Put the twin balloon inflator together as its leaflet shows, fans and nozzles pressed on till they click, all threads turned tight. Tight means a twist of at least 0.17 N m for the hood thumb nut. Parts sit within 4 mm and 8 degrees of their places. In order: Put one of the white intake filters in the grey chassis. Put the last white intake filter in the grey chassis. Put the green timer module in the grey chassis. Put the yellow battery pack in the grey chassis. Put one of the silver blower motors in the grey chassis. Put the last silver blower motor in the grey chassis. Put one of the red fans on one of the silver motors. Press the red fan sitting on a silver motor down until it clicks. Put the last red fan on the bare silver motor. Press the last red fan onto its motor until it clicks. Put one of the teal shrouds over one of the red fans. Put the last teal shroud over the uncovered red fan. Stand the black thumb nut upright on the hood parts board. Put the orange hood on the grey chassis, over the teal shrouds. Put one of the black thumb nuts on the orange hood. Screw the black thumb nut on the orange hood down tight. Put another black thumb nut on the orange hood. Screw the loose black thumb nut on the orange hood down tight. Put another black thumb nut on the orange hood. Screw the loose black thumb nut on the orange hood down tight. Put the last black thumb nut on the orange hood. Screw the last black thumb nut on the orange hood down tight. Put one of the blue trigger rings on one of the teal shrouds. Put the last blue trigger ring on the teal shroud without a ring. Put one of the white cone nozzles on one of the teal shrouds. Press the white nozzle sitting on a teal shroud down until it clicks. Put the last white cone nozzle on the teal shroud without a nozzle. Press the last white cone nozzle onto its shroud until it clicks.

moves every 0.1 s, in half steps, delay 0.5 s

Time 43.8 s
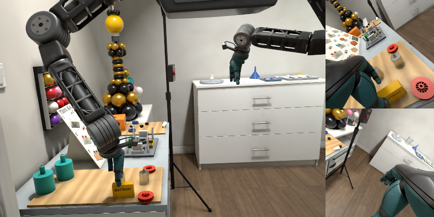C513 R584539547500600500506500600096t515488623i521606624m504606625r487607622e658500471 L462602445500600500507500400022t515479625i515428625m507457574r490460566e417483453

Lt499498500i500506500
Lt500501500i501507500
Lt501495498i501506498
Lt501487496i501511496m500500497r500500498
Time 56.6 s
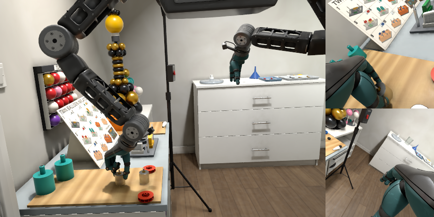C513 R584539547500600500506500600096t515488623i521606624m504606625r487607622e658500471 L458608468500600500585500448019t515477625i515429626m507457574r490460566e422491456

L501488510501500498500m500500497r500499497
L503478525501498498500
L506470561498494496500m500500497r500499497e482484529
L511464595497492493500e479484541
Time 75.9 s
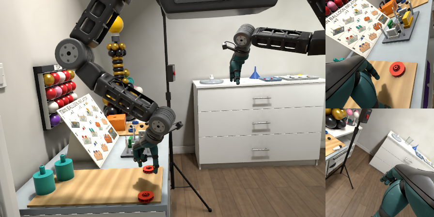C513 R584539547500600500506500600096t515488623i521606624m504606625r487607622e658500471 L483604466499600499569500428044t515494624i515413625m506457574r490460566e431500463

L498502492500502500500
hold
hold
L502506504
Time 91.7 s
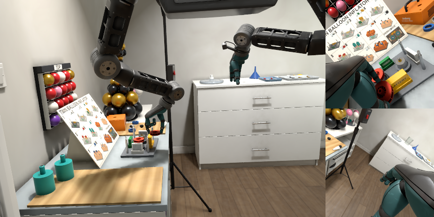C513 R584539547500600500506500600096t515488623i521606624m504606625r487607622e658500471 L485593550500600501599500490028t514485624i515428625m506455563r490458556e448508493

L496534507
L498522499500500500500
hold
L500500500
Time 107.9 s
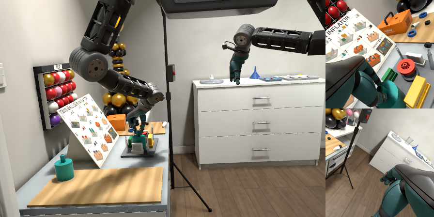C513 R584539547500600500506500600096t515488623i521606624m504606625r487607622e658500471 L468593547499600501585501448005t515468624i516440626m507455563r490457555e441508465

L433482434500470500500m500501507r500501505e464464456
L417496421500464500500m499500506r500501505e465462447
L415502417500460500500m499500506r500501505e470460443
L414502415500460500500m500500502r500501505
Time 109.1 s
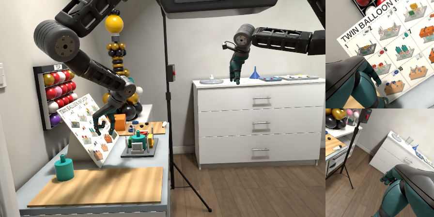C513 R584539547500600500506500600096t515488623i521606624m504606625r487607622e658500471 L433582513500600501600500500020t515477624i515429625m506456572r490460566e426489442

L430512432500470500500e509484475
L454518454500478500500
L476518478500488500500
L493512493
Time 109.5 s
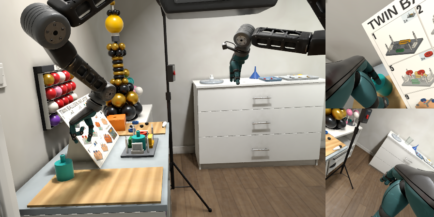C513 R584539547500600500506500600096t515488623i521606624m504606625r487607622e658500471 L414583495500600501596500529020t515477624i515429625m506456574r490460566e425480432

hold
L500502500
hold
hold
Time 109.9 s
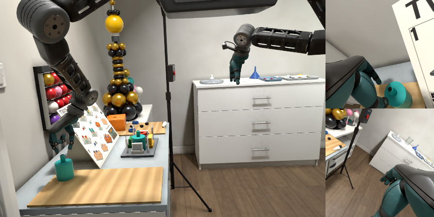C513 R584539547500600500506500600096t515488623i521606624m504606625r487607622e658500471 L402586482501600501588499547020t515477624i515429625m506456574r490460566e426476426

L500508504499500502500
L497516508
L497526512497500501500
L494530513t500496500i500504500
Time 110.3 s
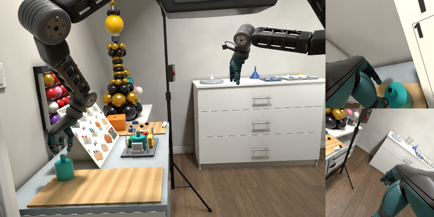C513 R584539547500600500506500600096t515488623i521606624m504606625r487607622e658500471 L401587482500600501588499548020t515477624i515429625m506456574r490460566e427477426

L494528513
L495520508t500496500i500505500
L498510503t500496500i500505500
Li500505500
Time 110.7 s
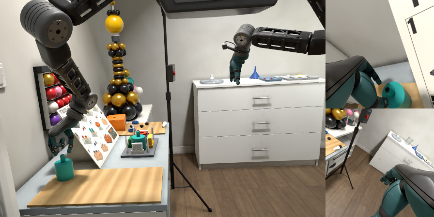C513 R584539547500600500506500600096t515488623i521606624m504606625r487607622e658500471 L401589483500600500588500548020t515477624i515429625m506456574r490460566e427479427

Lt500497500i500505500
Lt499496500i500505500
Li501505500
Lt500496500
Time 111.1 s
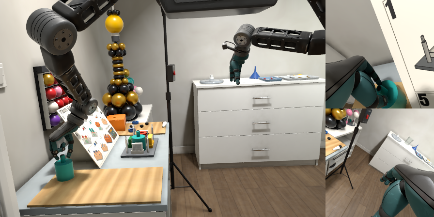C513 R584539547500600500506500600096t515488623i521606624m504606625r487607622e658500471 L400595485500600499588500548013t515473624i515433625m506456574r490460566e428484431

Lt501496499i501506498
Lt501490497i501511496m500500497r500500497
Lt501486495i502515494
Lt501485495m500500497r500500497
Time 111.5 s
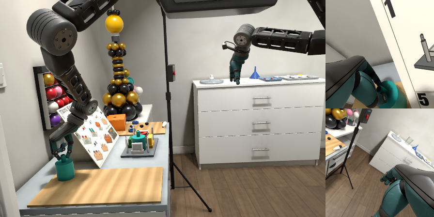C513 R584539547500600500506500600096t515488623i521606624m504606625r487607622e658500471 L400595485500600499588501548007t515469624i515439626m506456574r490460566e428484431

L500498500500502500500t502484495i503515495m500500497r500500497
L509486501500506500500m500500497e490486496
L523472505500512500500m500500497r500500497e486476489
L553454510500528500500e484462480
L580440516500542500500m500500497r500499497e482452477
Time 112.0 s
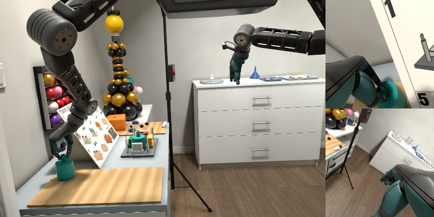C513 R584539547500600500506500600096t515488623i521606624m504606625r487607622e658500471 L400595485500600499588500548005t515468624i516441625m506456571r490459563e428484431

L598434522500552500500t502483495i501516494m500500497e479450484
L603436532500554500500m500500497r500499498e478462498
L596444554498548499500t503483495i502516494m500500497r500499498e479486518
L584456577499538497500m500499498e484514537
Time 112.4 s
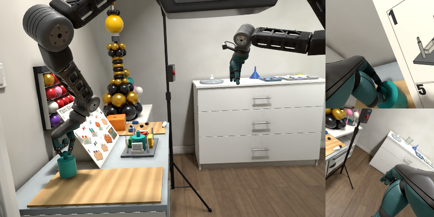C513 R584539547500600500506500600096t515488623i521606624m504606625r487607622e658500471 L403591486500600499591501541004t515468624i517441625m506456568r490459560e427482430

L571464597501530498500e491538551
L564470607500526500500e497552560
L563472614500524500500e505560567
L563472614500524500500e511560571
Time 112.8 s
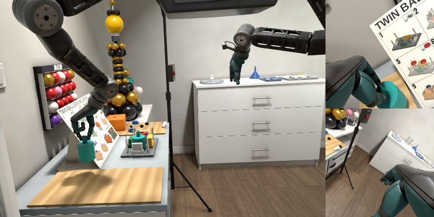C513 R584539547500600500506500600096t515488623i521606624m504606625r487607622e658500471 L424577491499600499600501505004t515468624i516441625m507456565r490458557e423472427

L561470612499524497500e518560573
L561472612499524497500e523558576
L561480612500528500500e528554579
L561492612500532500500e531546581
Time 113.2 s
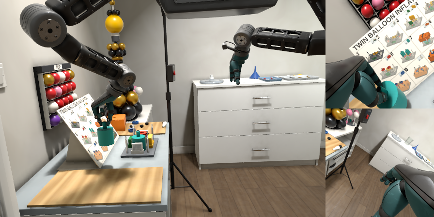C513 R584539547500600500506500600096t515488623i521606624m504606625r487607622e658500471 L439569512499600499598501483005t516468624i516441625m507455563r490458556e420479437

L558512613501538498500e530538579
L555528611501544498500e530530576
L549540602500546500500e530524569
L541546588500540500500e529520559
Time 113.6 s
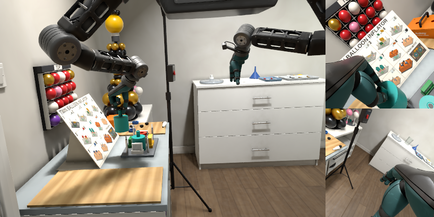C513 R584539547500600500506500600096t515488623i521606624m504606625r487607622e658501471 L452563536499600499594500465005t516468624i516441625m507455563r490458556e424492453

L527544558501526498500
L513534527501512498500
L503520507501504498500
hold
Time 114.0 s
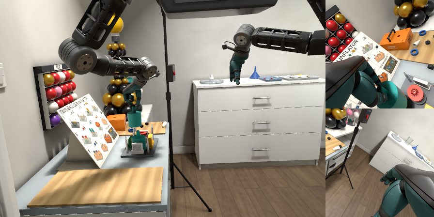C513 R584539547500600500506500600096t515488623i521606624m504606625r487607622e658500471 L465566560498600499580501439005t516468624i516441625m507455563r490458556e431501470

hold
hold
L500506500
L500514500
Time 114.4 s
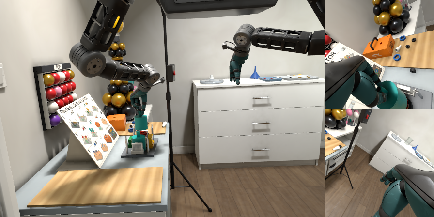C513 R584539547500600500506500600096t515488623i521606624m504606625r487607622e658500471 L470574571498600499568500427005t516468624i516441625m507455563r490458556e436504479

L502524501499500502500
L499536502
L499544502
L500546500
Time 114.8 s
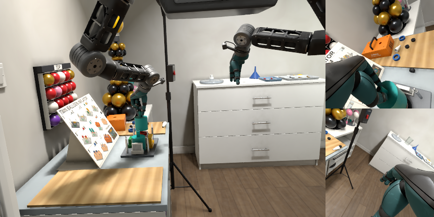C513 R584539547500600500506500600096t515488623i521606624m504606625r487607622e658500471 L470575571499600499568500427005t516468624i516441625m507455563r490458556e436504479

L501540498
L500532500
L500526500
L500524500
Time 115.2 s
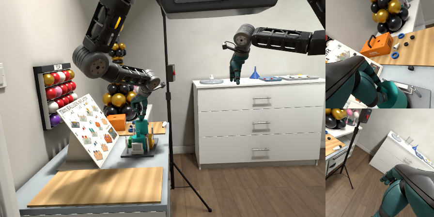C513 R584539547500600500506500600096t515488623i521606624m504606625r487607622e658500471 L470581571498600499568501427005t516468624i516441625m507455563r490458556e439506480

L500520500
L500514500
L500508500
hold
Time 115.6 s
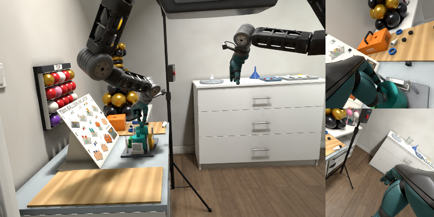C513 R584539547500600500506500600096t515488623i521606624m504606625r487607622e658500471 L470589571498600499569500427005t516468624i516441625m507455563r490458556e442508480

hold
Lt501487496i502512496r500499500
L499498497t501496499i501504499r500499500e493494503
L499488497t500501500i500499500r500501500e487492501
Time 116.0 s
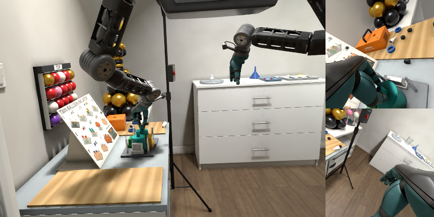C513 R584539547500600500506500600096t515488623i521606624m504606625r487607622e658500471 L470593571498600499568501427005t516468624i516441625m507455563r490458556e444509481

L500474500t500503500i499497500r500501500
L502452501501502498500t500505500i499495500
L501434503502504497500t500506500i499492500m500502503r500501504
L501440503500504496500t500503500i500494500m500501503r500501505
L502458501499504497500m500501507r500501505
L503478499m500500505r500501506
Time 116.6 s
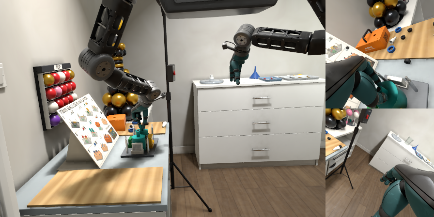C513 R584539547500600500506500600096t515488623i521606624m504606625r487607622e658500471 L470592571498600499568501427007t515469624i516440626m507455563r490457556e443508481

L500492500r500501505
Lm500500502
Li500501500m500500502r500500502
Lm500500502
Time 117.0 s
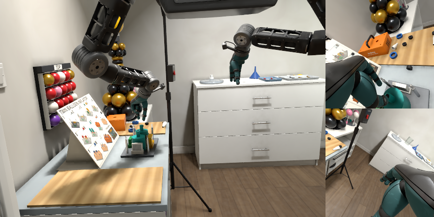C513 R584539547500600500506500600096t515488623i521606624m504606625r487607622e658500471 L470580571500600500567500426015t515475624i515432626m507456565r490459559e438505479

Lm500500502 B505500500
Lm500500502 B514501500
Lm500500502 B524501500
B534501500
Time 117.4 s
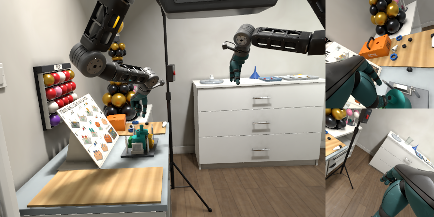C513 R584539547500600500506500600096t515488623i521606624m504606625r487607622e658500471 L470578571500600500566500425015t515474624i515432626m507457571r490460565e437504479

B543501500
B550501499
B557502499
B562502499
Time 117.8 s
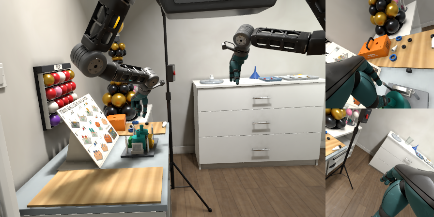C513 R584539550500600500506500600096t515488623i521606624m504606625r487607622e658500473 L470578574500600500566499425015t515474624i515432626m507457573r490460566e437504481

B566502500
B568502500
B570502500
B569502499
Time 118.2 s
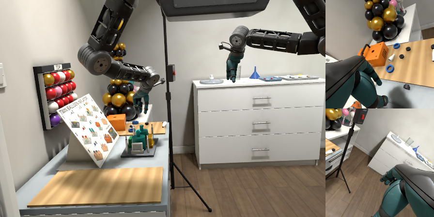C513 R585539569500600500506500600096t515488623i521606624m504606625r487607622e658500490 L471578594500600500566500425015t515474624i515432626m507457574r490460566e437504499

B567502499
B563502500
B559502500
B553502500
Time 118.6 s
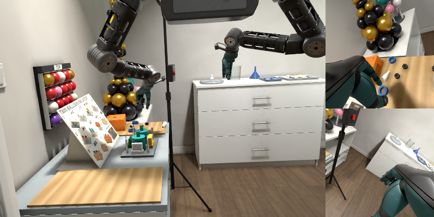C513 R586539598500600500506500600096t515488623i521606624m504606625r487607622e659500518 L472578622500600500566500425015t515474624i515432626m507457574r490460566e438504527

B545502499
B537501500
B528501500
B518501500
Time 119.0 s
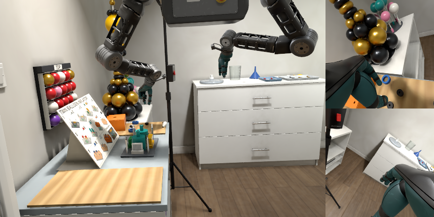C513 R587539626500600500506500600096t515488623i521606624m504606625r487607622e660500546 L473578651500600500566500425015t515474624i515432626m507457574r490460566e439504556

B508500500
hold
hold
hold
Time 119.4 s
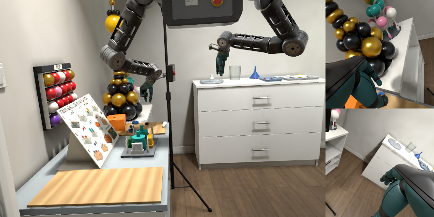C513 R587539645500600500506500600096t515488623i521606624m504606625r487607622e661500566 L474578670500600500566500425015t515474624i515432626m507457574r490460566e440504576

hold
hold
hold
L500508481503494499500t500503500i500497500
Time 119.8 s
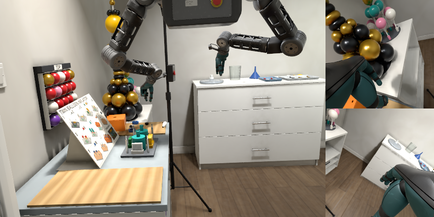C513 R588539648500600500506500600096t515488623i521606624m504606625r487607622e661500571 L474578673500600500566499425015t515474624i515432626m507457574r490460566e440504581

L499516457506486499500t500505500i500495500
L500530426510478499500
L497538404514472497500
L499542390517466496500e507500422
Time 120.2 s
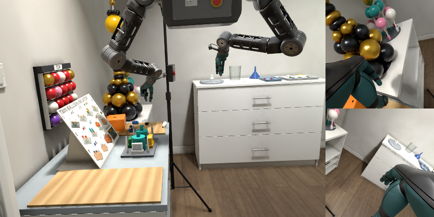C513 R588539648500600500506500600096t515488623i521606624m504606625r487607622e661500571 L474578673500600500566500425015t515474624i515432626m507457574r490460566e440504580

L498544387517464496500
L499544390516466494500
L498544387514466492500
L498544387514466492500e519492429
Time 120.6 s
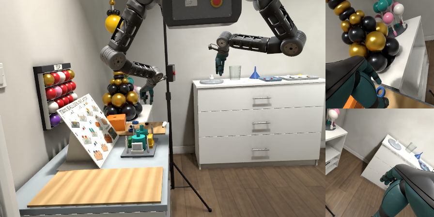C513 R587539648500600500506500600096t515488623i521606624m504606625r487607622e661500571 L474582662501600505574503433021t515479624i515428626m507457574r490460566e440505574

L499544390515466491500e519490436
L498544392515466491500e523488439
L498542395515468491500e525488442
L501532417513476491500e520490458
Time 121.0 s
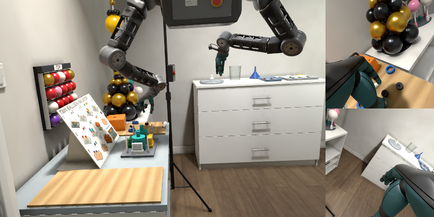C513 R588539648500600500506500600096t515488623i521606624m504606625r487607622e661500571 L473591639503598517589506455022t515479624i515427626m507457574r490460566e443505557

L499522445507484493500e513494473
L499510476502492497500e506498487
hold
L500500500
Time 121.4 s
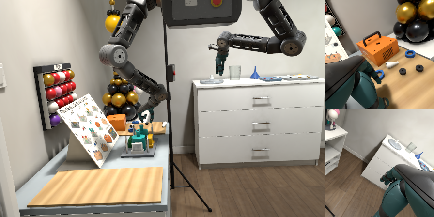C513 R587539648500600500506500600096t515488623i521606624m504606625r487607622e661500571 L473601615503596529598503479022t515479624i515427626m507457574r490460566e447503542

L500500500500500500500
hold
L500502500
L502510501
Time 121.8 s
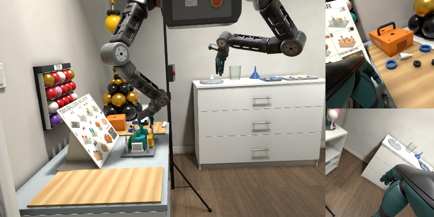C513 R587539648500600500506500600096t515488623i521606624m504606625r487607622e661500571 L473605605504594534599500489022t515479624i515427626m507457574r490460566e450501535

L502520501
L503530499
L501536498t500495500i500506500
L502530501
L500522500t500495500i500506500
L500512500t500496500i500506500
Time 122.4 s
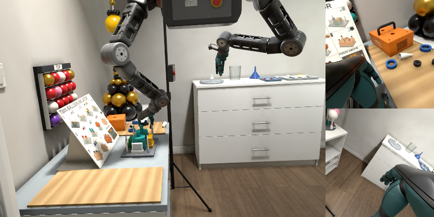C513 R587539648500600500506500600096t515488623i521606624m504606625r487607622e661500571 L473606605504594534599500489022t515479624i515427626m507457574r490460566e451502536

L500504500t500496500i500506500
Lt500496500i500507500
Lt499500500i500503499
Lt500495499i501506498r500500499
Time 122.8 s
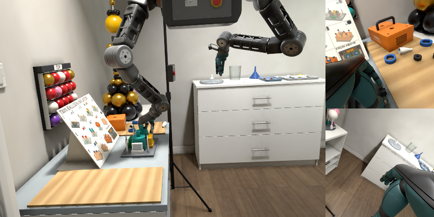C513 R588539648500600500506500600096t515488623i521606624m504606625r487607622e661500571 L473612605504594534599500489016t515476624i515431626m507457574r490460566e454505538

Lt501490497i502510496m500500497r500500497
Lt501487496i502511496
Li501510497m500500497r500500497
Li501511497m500500497r500500497
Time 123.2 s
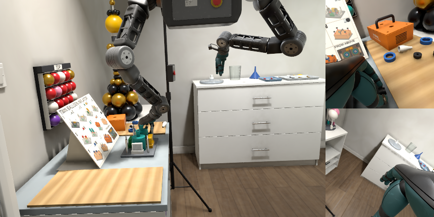C513 R588539648500600500506500600096t515488623i521606624m504606625r487607622e661500571 L473614605504594534599500489010t515472625i515437626m507457574r490460566e455505538

Lt501488497m500500497
L500498500m500500497r500500497
L500486500
L500470500502502501500m500500497r500499497
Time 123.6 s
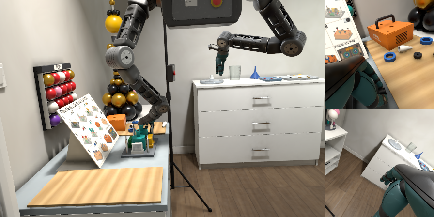C513 R588539648500600500506500600096t515488623i521606624m504606625r487607622e661500571 L473614605504594534599500489009t515472624i516439625m507456572r490460564e455505538

L501456503501506510500e483486494
L504454505498516522500
L512470515493530541500m500500497r500499498
L516492520487544558500
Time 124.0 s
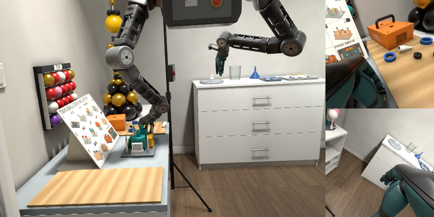C513 R588539648500600500506500600096t515488623i521606624m504606625r487607622e661500571 L473614605504594534599500489009t515471624i515439625m507456568r490460560e455505538

L518504523480550568500
L517510522474552571500m499499499r500499499
L517512522468550569500
L517512522461548568500
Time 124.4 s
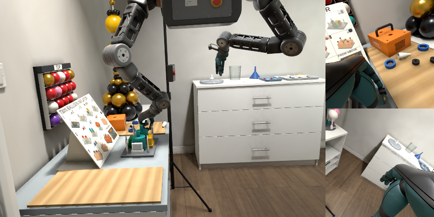C513 R587539648500600500506500600096t515488623i521606624m504606625r487607622e661500571 L473605606498594533598508483009t515471624i515439625m507456566r490459558e452503537

L515512524455546566500
L515514524452542564500
L514514523448536564500
L515516521443532563500
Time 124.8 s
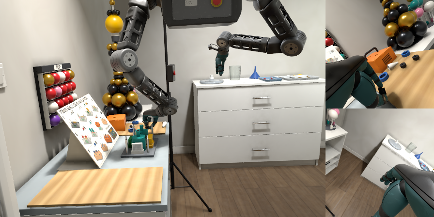C513 R588539648500600500506500600096t515488623i521606624m504606625r487607622e661500571 L475605610464590526573544448009t515471624i515439625m507456563r490458556e459510545

L513518520441528559500
L511520519442522553500e532512542
L508518514456512539500
L505516510474506522500
